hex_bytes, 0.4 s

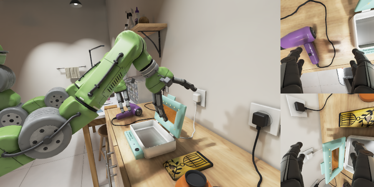R 121 163 488, 58 79 21, -75 62 -24, 126, tips 18 -74 147, 18 74 147, -18 74 147, -18 -74 147. L -102 250 761, 18 98 9, 11 7 -99, 126, tips 18 74 147, 18 -74 147, -18 -74 147, -18 74 147. Camera 365, -2 24 97, 100 7 0

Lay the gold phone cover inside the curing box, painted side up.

B219C69464428067E50008008008008008008008008008008008008008028057FE800800800000800800800800800800800800800800800800
